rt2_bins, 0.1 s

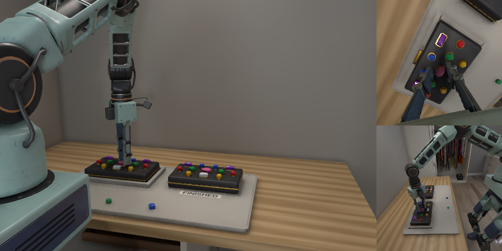R 622 78 71, 0 -1 -100, -72 -70 1, 34. Base. Camera -350 -375 417, 95 23 -23, 24 -97 0

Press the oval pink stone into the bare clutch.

0 128 128 136 128 128 128 192 128 128 128
